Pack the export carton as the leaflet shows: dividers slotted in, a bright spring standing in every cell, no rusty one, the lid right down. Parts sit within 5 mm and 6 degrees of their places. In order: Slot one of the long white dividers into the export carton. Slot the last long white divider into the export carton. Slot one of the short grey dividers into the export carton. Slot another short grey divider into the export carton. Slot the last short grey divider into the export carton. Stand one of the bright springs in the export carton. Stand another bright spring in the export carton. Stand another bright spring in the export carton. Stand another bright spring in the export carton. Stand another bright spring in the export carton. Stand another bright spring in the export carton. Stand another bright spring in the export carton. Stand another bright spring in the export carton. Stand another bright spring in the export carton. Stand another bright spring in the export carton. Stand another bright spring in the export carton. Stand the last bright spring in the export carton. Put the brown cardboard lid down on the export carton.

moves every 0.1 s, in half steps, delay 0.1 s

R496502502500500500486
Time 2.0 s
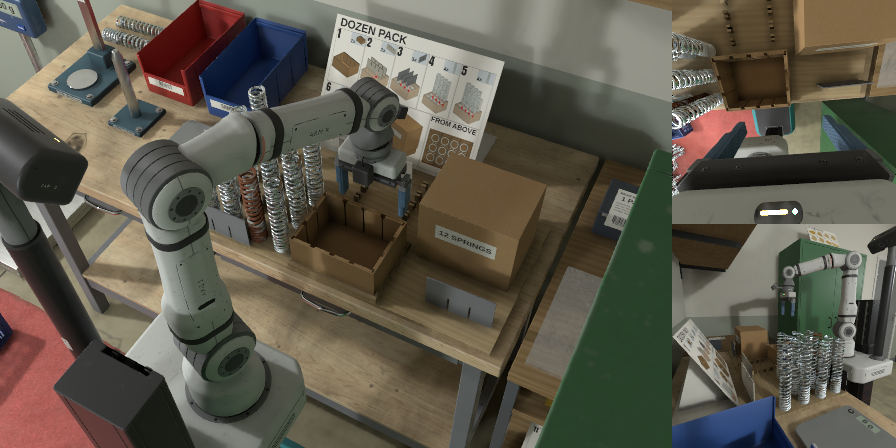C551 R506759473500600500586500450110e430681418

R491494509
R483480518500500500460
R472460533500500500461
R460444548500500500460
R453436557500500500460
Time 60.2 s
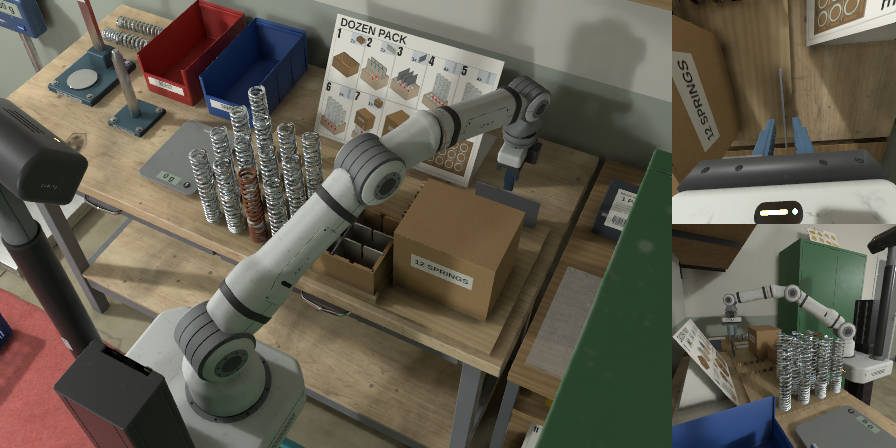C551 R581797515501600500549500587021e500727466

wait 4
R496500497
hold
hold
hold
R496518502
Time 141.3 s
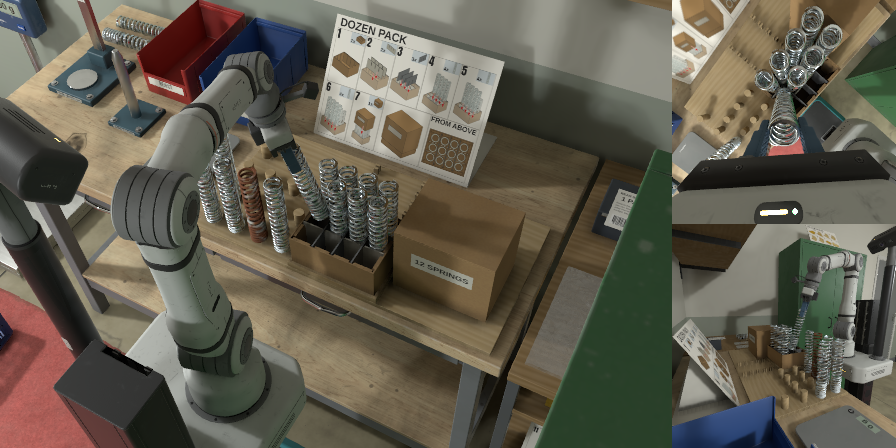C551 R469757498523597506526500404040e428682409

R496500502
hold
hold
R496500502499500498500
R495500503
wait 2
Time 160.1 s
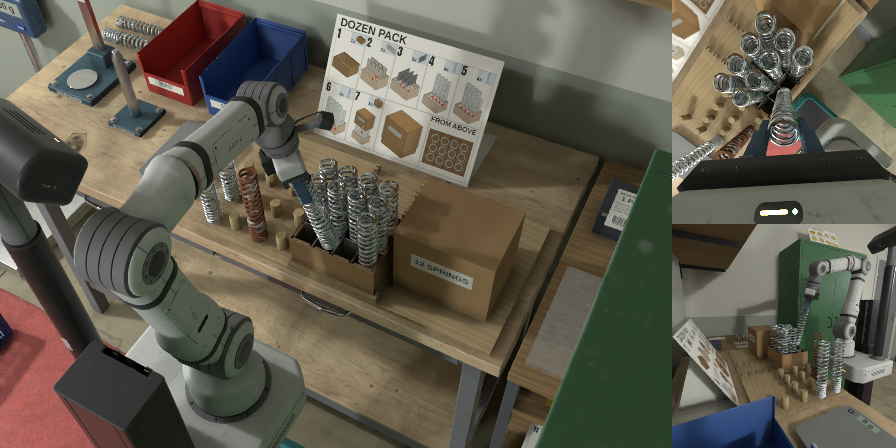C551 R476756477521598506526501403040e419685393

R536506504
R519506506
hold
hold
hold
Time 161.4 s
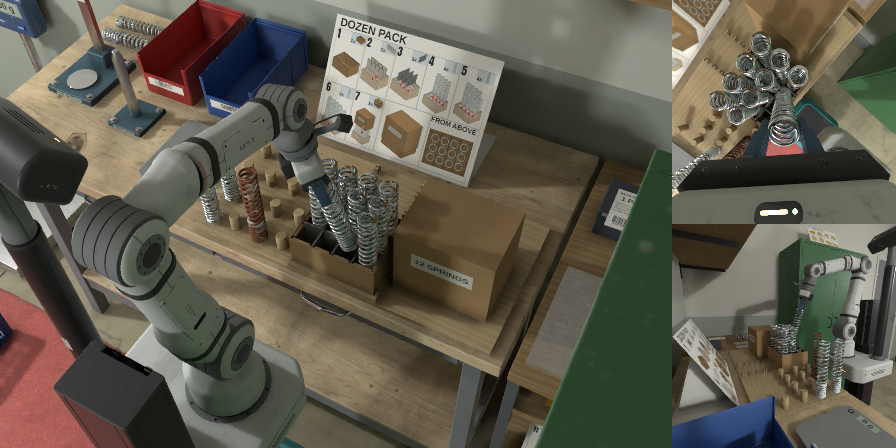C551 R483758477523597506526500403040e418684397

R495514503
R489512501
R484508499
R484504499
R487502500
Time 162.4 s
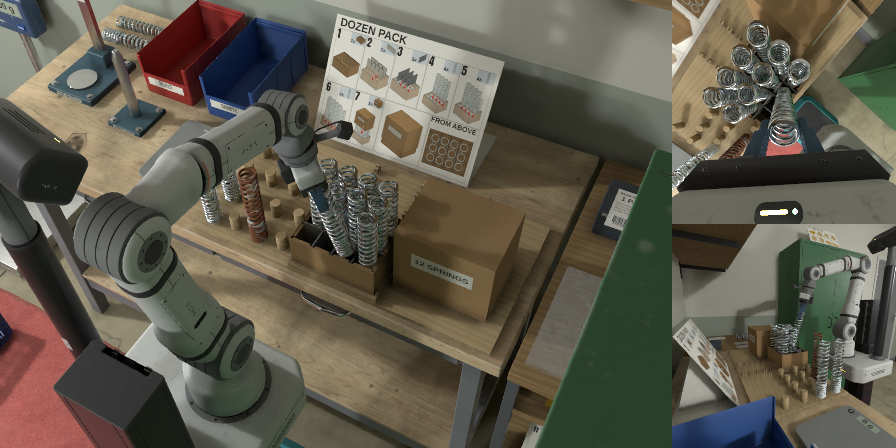C551 R482761477518598505526500403040e419684399

R515508508497502511500
R513512507496502509500
R514518509496500509500
R515530508496500509500
R514538506498500508500
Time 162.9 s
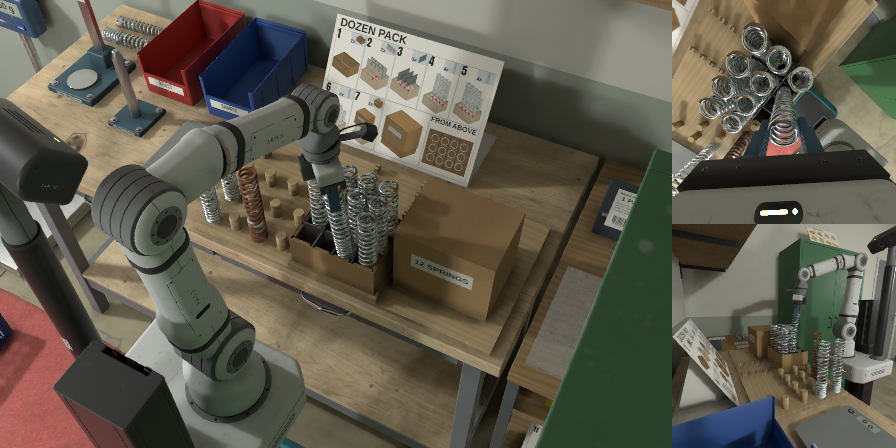C551 R488764478507600502525500403040e424682409

R512544505498500505500
R507548505498500505500
R503548505
R499542503
R496530502
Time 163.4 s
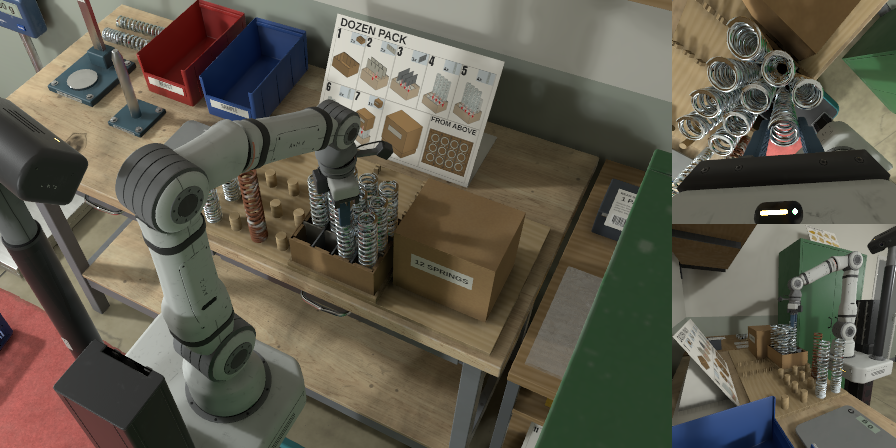C551 R491776479500600500525500403040e430681417

R496518502500500500510
R497510504498500501507
R496506502
hold
hold
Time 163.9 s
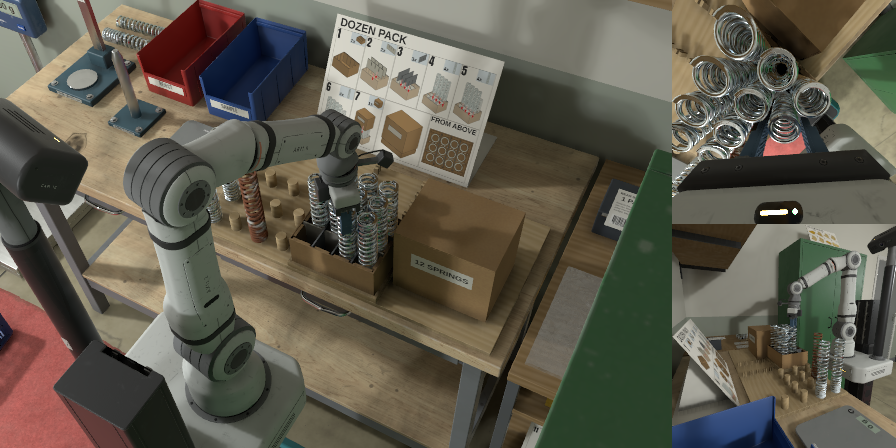C551 R491781479500600500525500403047e431681419

hold
R497502504
hold
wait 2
R496486502
R496466502
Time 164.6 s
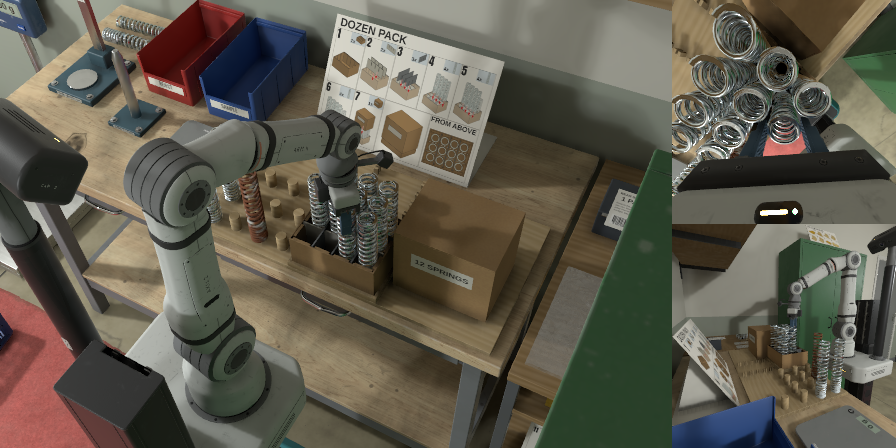C551 R491781479500600500525500403047e431681419

R495440503
R489424506500500500503
R466430520
R440444536
R421468547
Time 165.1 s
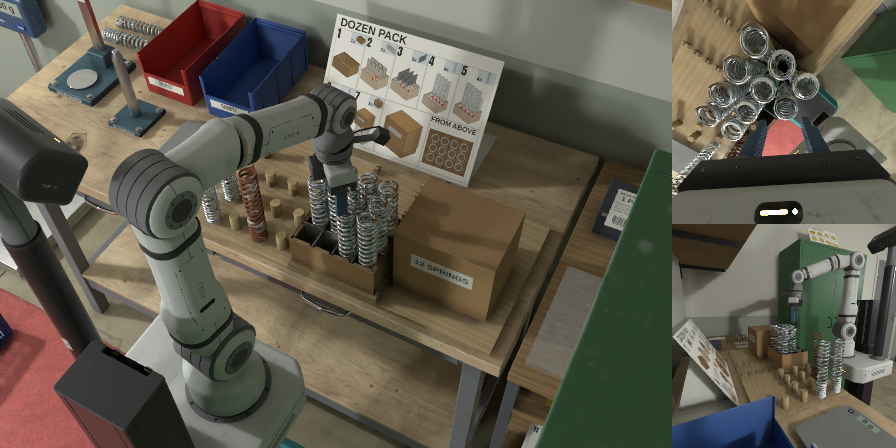C551 R488765481500600500525500403050e427681414

R413488550
R411502554
R409510555501500502503
R409514555
R408514553
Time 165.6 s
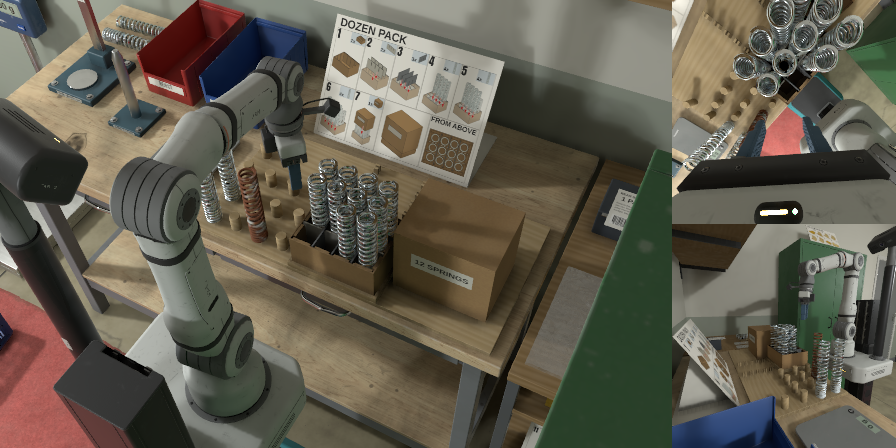C551 R466761494501600500525500403053e428681412

R411516554
R411518554501500502503
R411516554
R408516553
R408516553
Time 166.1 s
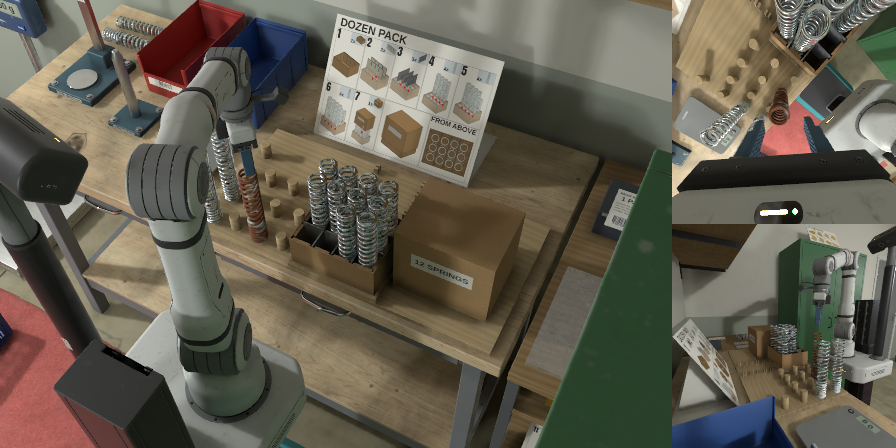C551 R443764508501600500525500403056e431681421

R411516554
R416516551
R424516545499500503503
R442512535
R461508525
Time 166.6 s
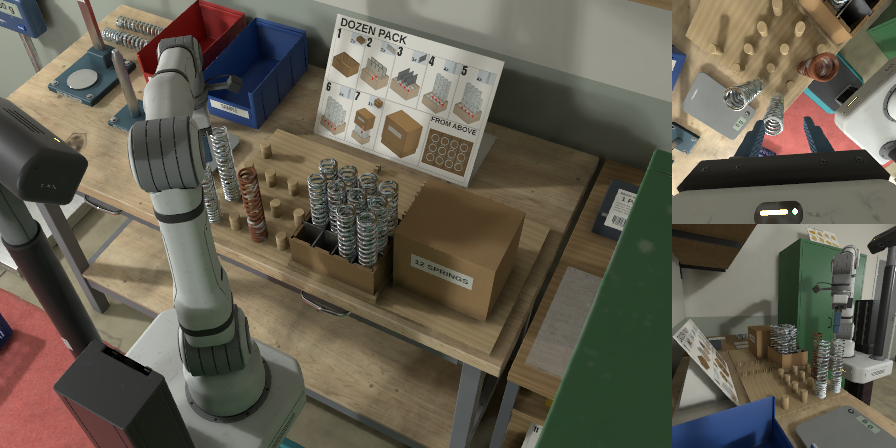C551 R420767521500600500525500403056e428683435

R480504513
R493504504500500500500
hold
hold
hold
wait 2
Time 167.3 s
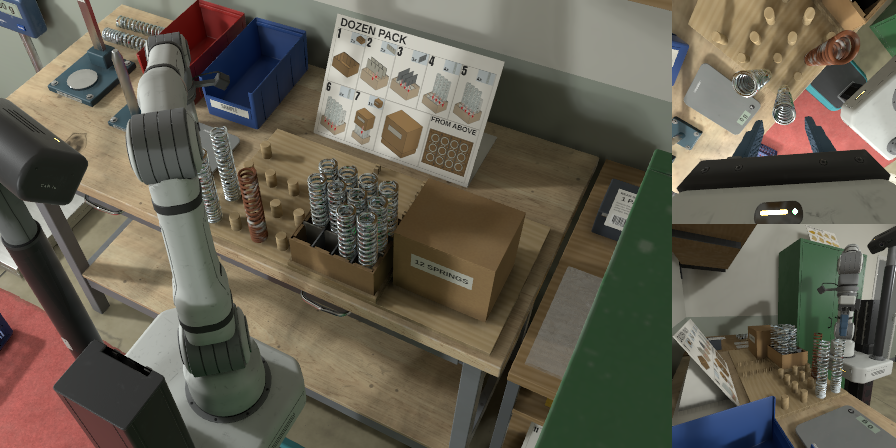C551 R416768524500600500525500403059e427683439

hold
R499502503
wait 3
R497518499
R497536499
R496550502
R496554502
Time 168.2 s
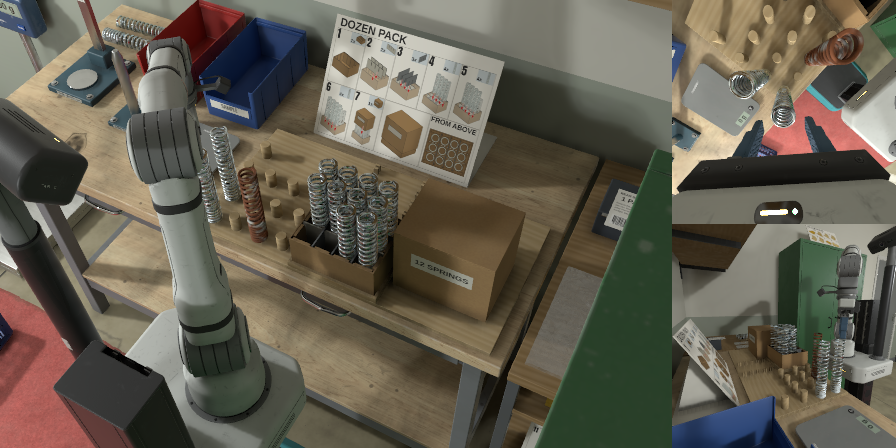C551 R416771523500600500525500403059e426684439

R498548501
R498536501500500500474
R498522501
hold
R498504501
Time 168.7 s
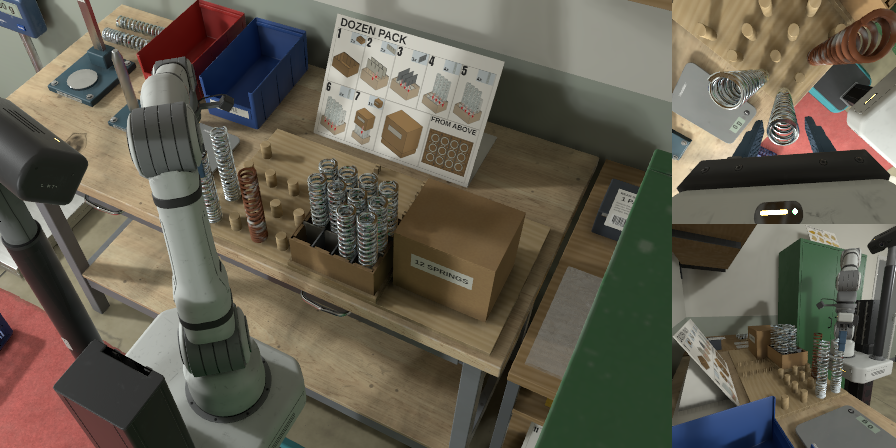C551 R416782523500600500525500403059e426685443

hold
hold
hold
hold
R497502504
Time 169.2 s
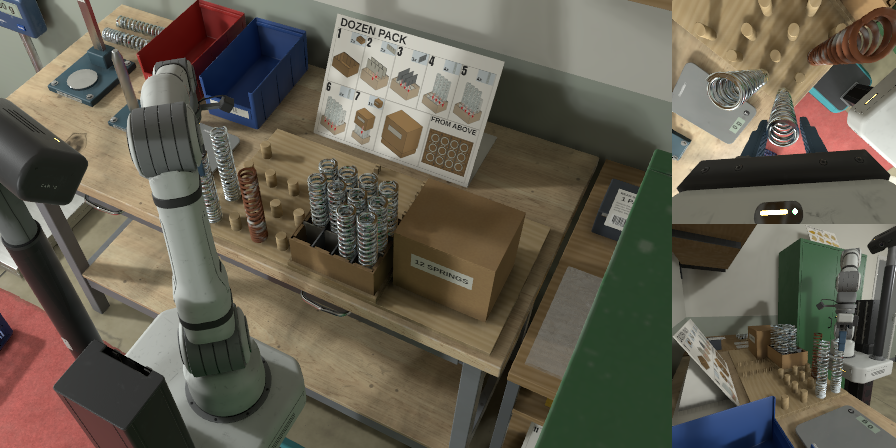C551 R416782523500600500525500403040e426685443

hold
hold
R498502501500500500492
R498500501
R498484501
R498464501
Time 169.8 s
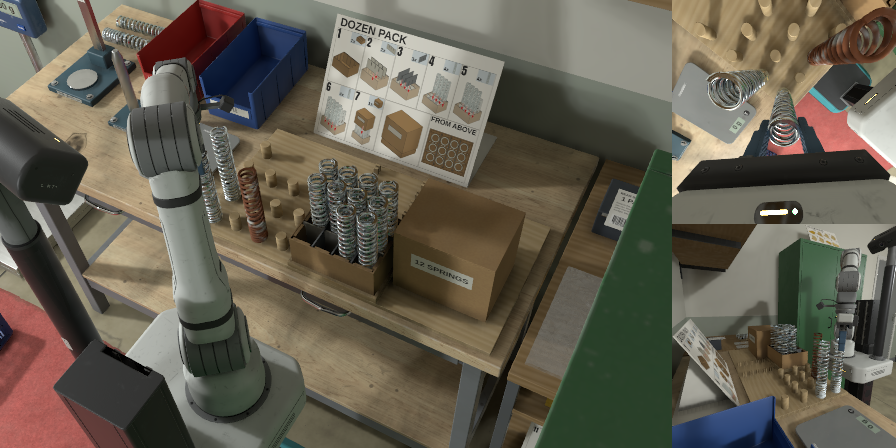C551 R416782523500600500525500403040e426685443

R500436500
R502416495
R515412474502500499500
R530422450
R540440429501500497500
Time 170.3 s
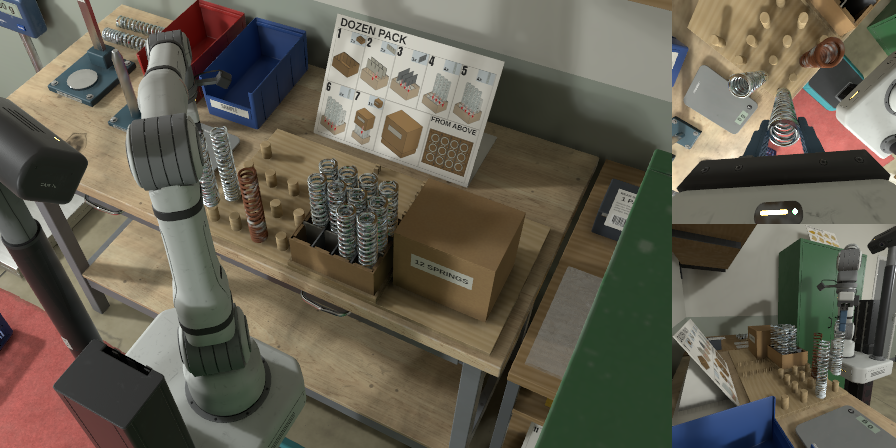C551 R418763519500600500525500403040e427683435

R543456423
R547478418500500496500
R555494416502500495500
R568502428502500492500
R583504443502500487500
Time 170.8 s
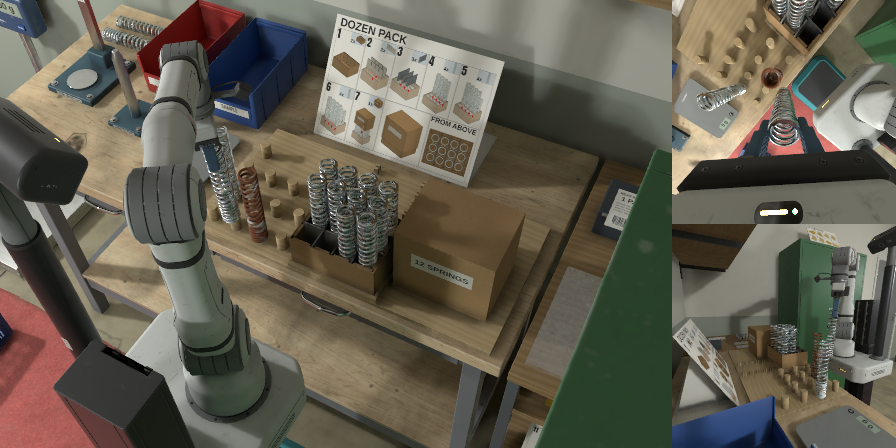C551 R432755497503600502525501403040e431682410

R592506456503500485500
R596504463504500482500
R598504466503500480500
R595504470504500482500
R584506478503500485500
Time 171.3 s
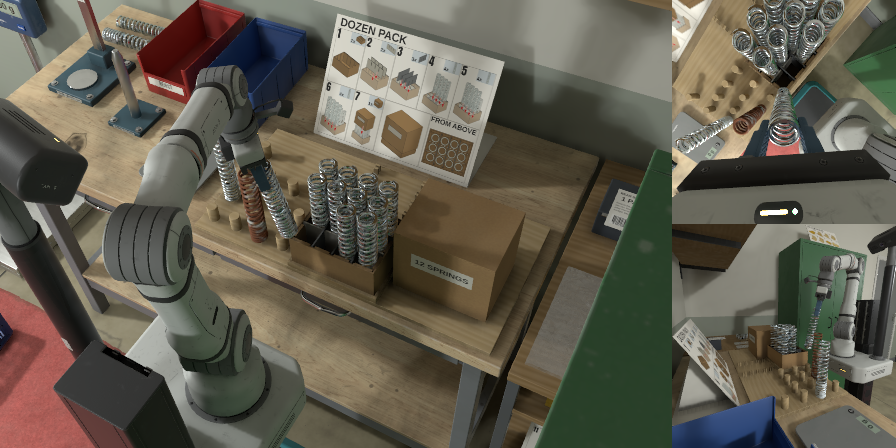C551 R458756485518598505525500403040e427684396

R568506487502500490500
R548508497
R536508504
R519504506501500497500
hold
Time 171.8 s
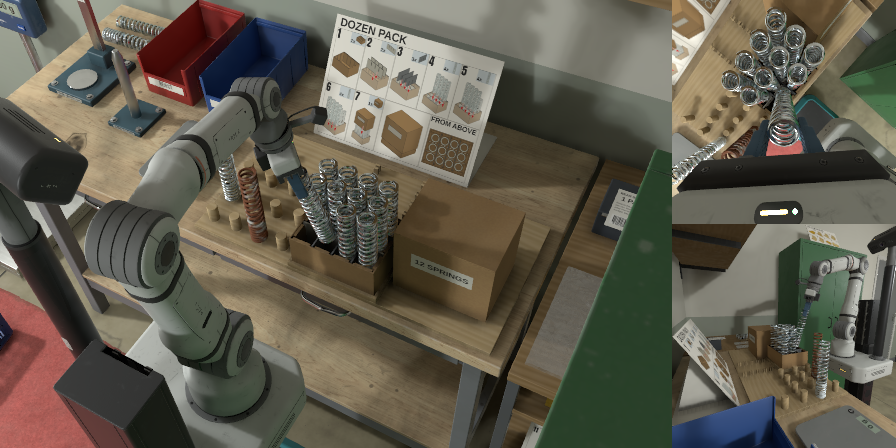C551 R473757482523597506525500403040e422684396

hold
hold
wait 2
R495502503
hold
R496500505
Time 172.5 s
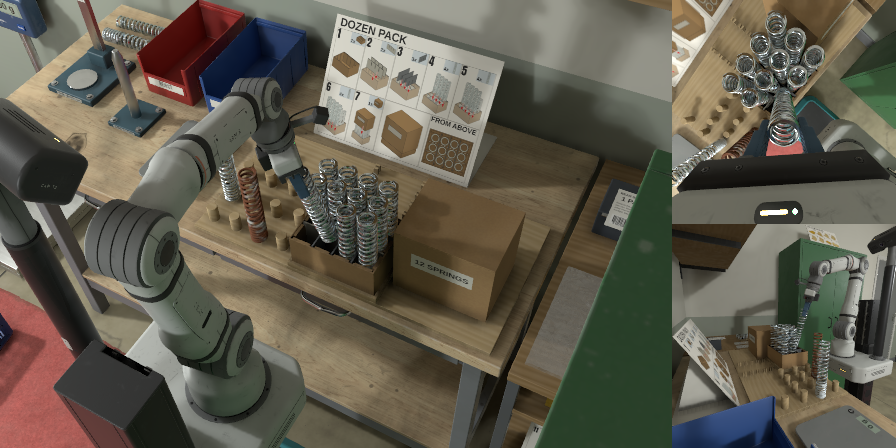C551 R473757483523597507525500403040e422684396

hold
hold
R496506502
R496512502
R496516502
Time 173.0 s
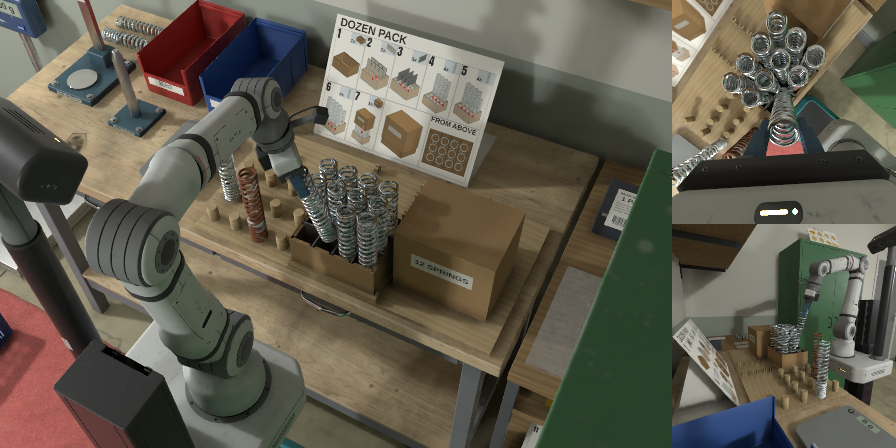C551 R473758483523597507526500403040e422684396

R496516502
R491512500
R486508499
R481504499
R484502499
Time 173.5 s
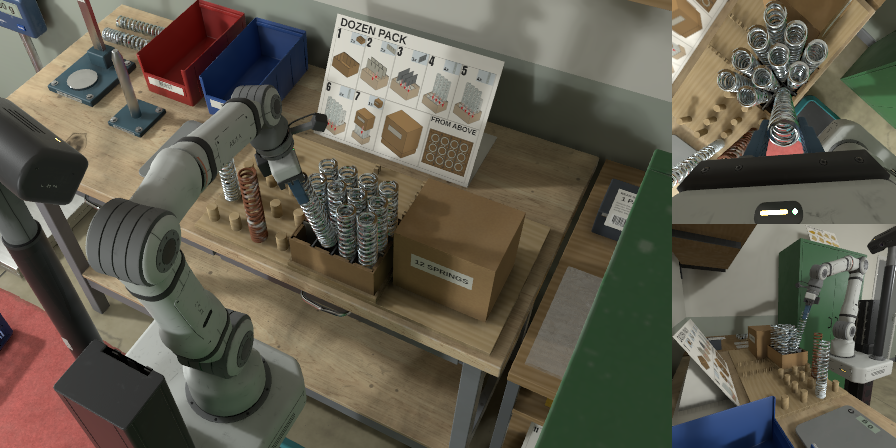C551 R472761482523597506525500403040e422684396

R495500503497500504500
R506500506498500508500
R514502509496500514500
R518504509495500516500
R518506509496500514500
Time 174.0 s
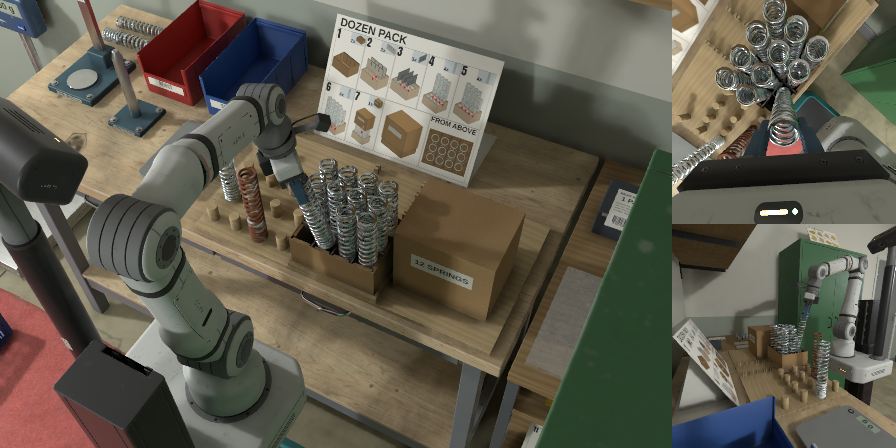C551 R473761483518598505526500403040e423683399

R514508506498500510500
R513512507498500508500
R515518508496500509500
R515530508496500509500
R514538506498500508500
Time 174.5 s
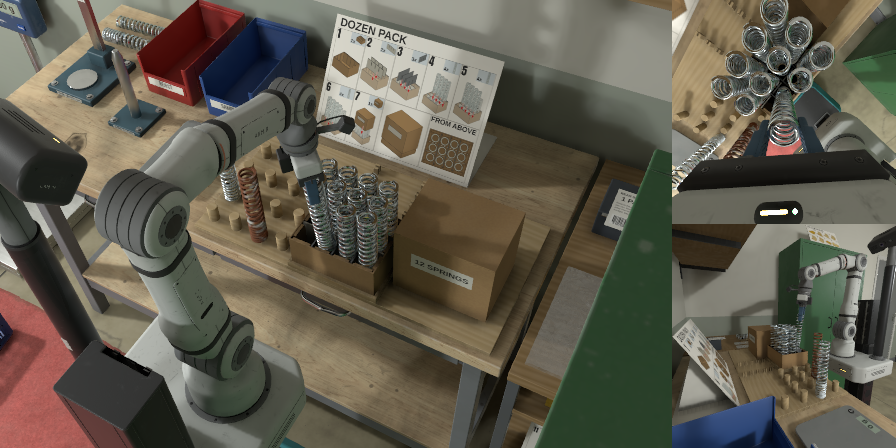C551 R478764484506600502526500403040e425682408

R510544506498500505500
R507548505497500504500
R503548505
R499542503
R498528501500500500500
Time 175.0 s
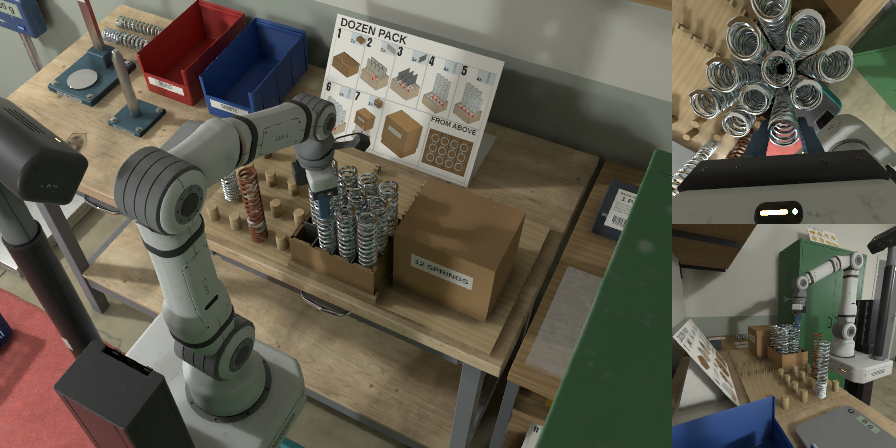C551 R481777485501600500526500403040e429681416

R497520504501500502510
R497512504501500502507
hold
hold
hold
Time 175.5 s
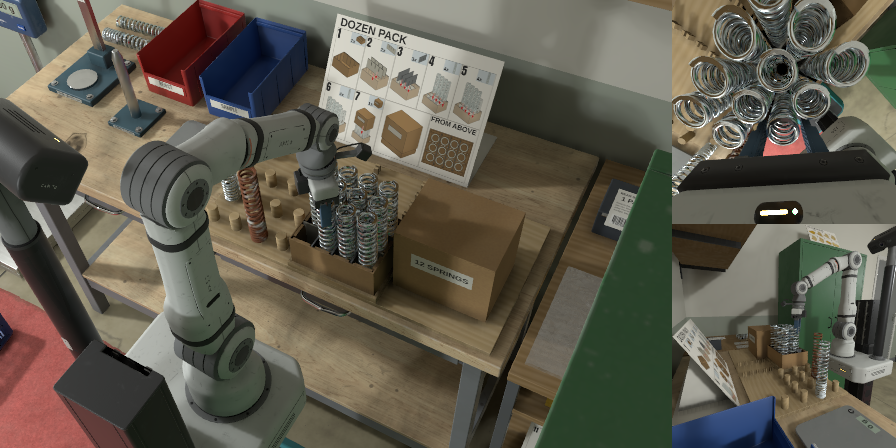C551 R481781485500600501526501403047e431681418

hold
hold
R496486502
R496466502
R496442505
R489426510497500499503
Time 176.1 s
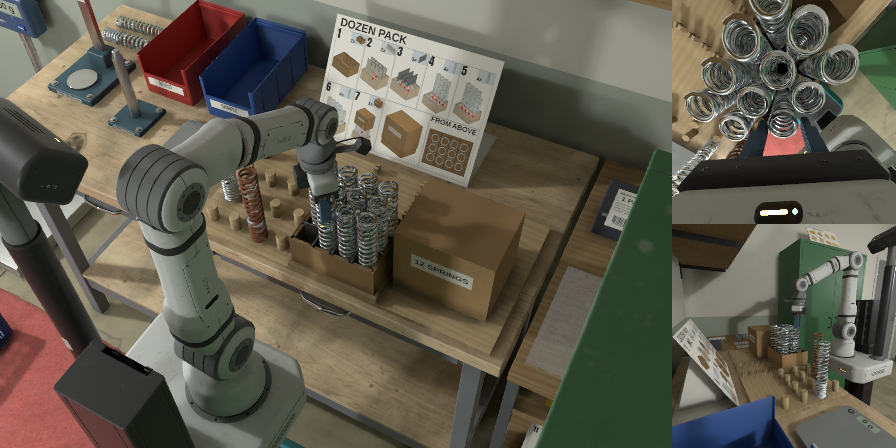C551 R481776485500600501526501403047e429681416

R467434531
R442456553500500500504
R429478567
R425494572
R424504574
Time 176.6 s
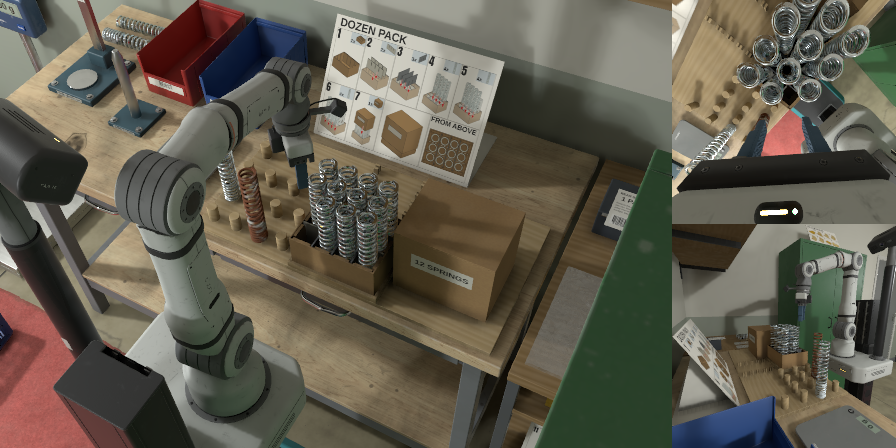C551 R470762496501600500526500403051e429681415

R424510574499500503503
R423514572
R423516572
R423514572
R424514574500502500503
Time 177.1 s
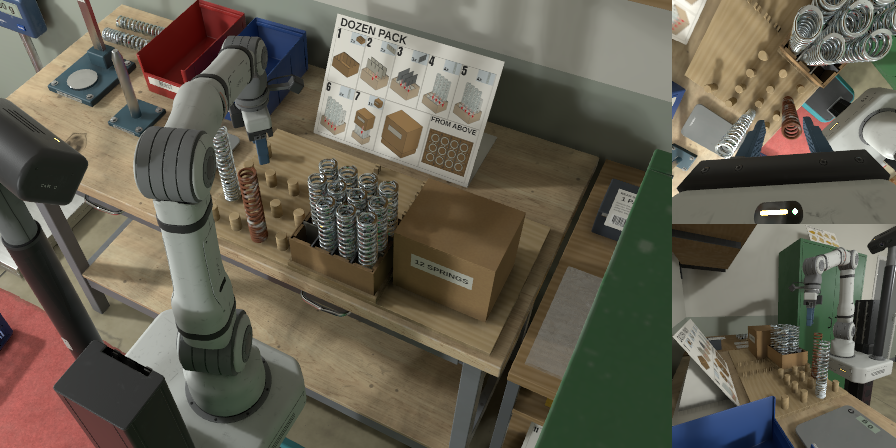C551 R450764515500600500526500403054e432682428

R424516574
R426516573
R428514570
R435512561
R451512549
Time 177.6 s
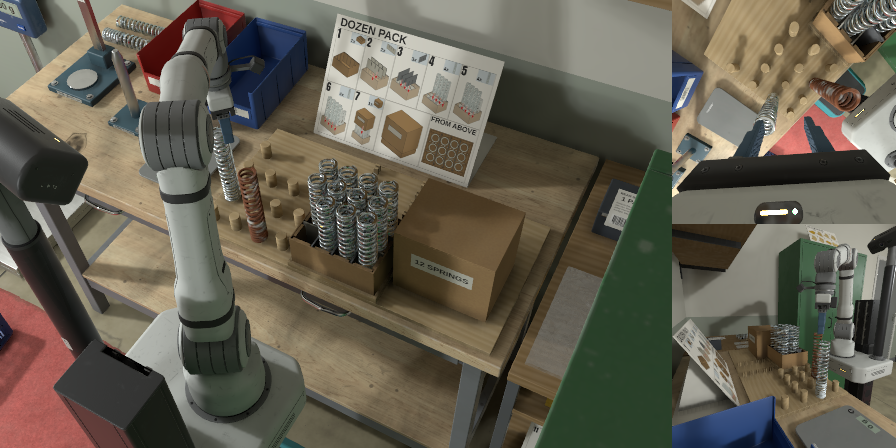C551 R431767534501600499525499403057e429685446

R468510533
R482506517
hold
hold
R499502503
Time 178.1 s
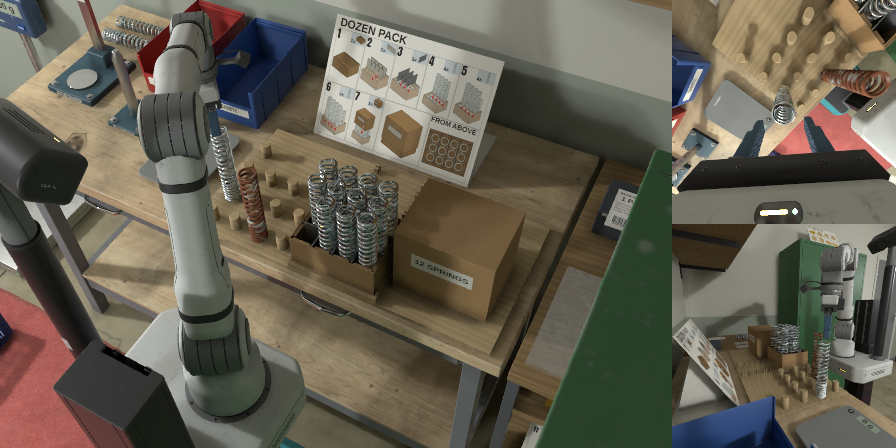C551 R425768540500600500525499403057e427688453

R499504503
R499518503
R499534503
R497548504
R496554502
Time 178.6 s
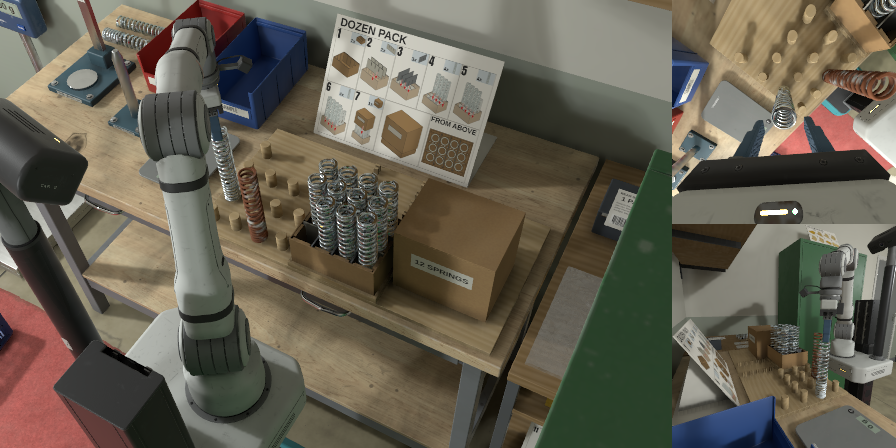C551 R425773540500600500525500403057e427688454

R498548501
R499536503502498499476
R499522503
R496510502500500500500
hold
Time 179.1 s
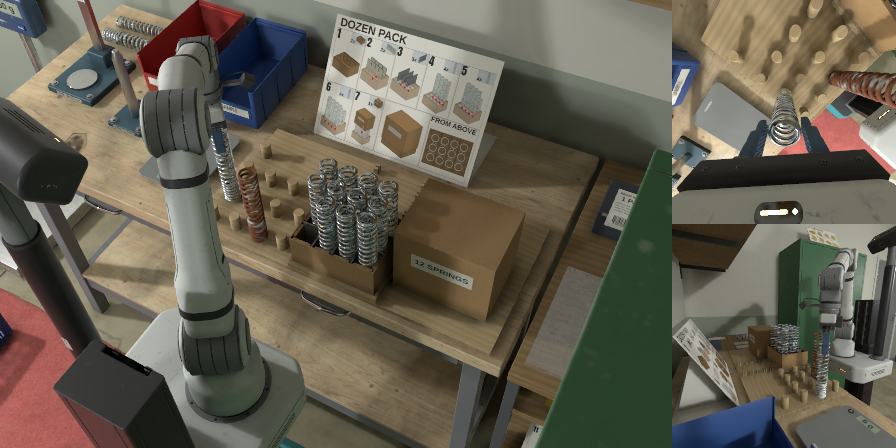C551 R425782540501600500526500403043e427689457

hold
hold
R498502501500500500492
hold
hold
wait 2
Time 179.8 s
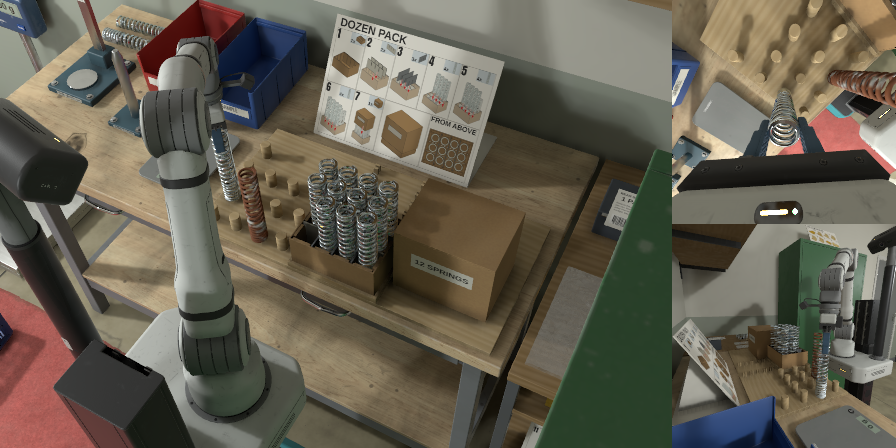C551 R425782540500600500526500403040e427689457

hold
R500502500
hold
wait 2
R498482501
R498458501
